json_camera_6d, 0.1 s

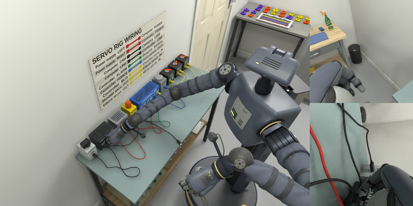R -259 222 1337, -57 25 78, -48 67 -57, 6, tips 17 32 124, 16 61 127, 7 45 62, -10 43 56, -22 42 51. L 110 276 824, -33 36 88, 76 -45 47, 9, tips 16 -30 124, 15 -64 125, 6 -43 74, -10 -40 66, -22 -39 59. Base. Camera 1172, 0 -68 -73
{"right": {"position": [-0.259, 0.222, 1.337], "rotation": [0.666, 0.698, 0.265, -0.477, 0.671, -0.567], "gripper": 0.006, "thumb": [0.017, 0.032, 0.124], "index": [0.016, 0.061, 0.127], "middle": [0.007, 0.045, 0.062], "ring": [-0.010, 0.043, 0.056], "little": [-0.022, 0.042, 0.051]}, "left": {"position": [0.110, 0.276, 0.824], "rotation": [-0.561, -0.819, 0.123, 0.761, -0.451, 0.467], "gripper": 0.009, "thumb": [0.016, -0.030, 0.124], "index": [0.015, -0.064, 0.125], "middle": [0.006, -0.043, 0.074], "ring": [-0.010, -0.040, 0.066], "little": [-0.022, -0.039, 0.059]}, "base": [0.000, 0.000, 0.000]}

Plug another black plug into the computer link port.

{"right": {"position": [-0.254, 0.220, 1.332], "rotation": [0.666, 0.697, 0.266, -0.476, 0.672, -0.567], "gripper": 0.010, "thumb": [0.016, 0.029, 0.123], "index": [0.016, 0.064, 0.125], "middle": [0.007, 0.045, 0.062], "ring": [-0.010, 0.044, 0.055], "little": [-0.021, 0.041, 0.052]}, "left": {"position": [0.109, 0.276, 0.825], "rotation": [-0.561, -0.818, 0.123, 0.761, -0.452, 0.466], "gripper": 0.009, "thumb": [0.016, -0.030, 0.124], "index": [0.015, -0.064, 0.125], "middle": [0.006, -0.043, 0.074], "ring": [-0.010, -0.040, 0.066], "little": [-0.021, -0.039, 0.060]}, "base": [0.000, 0.000, 0.000]}
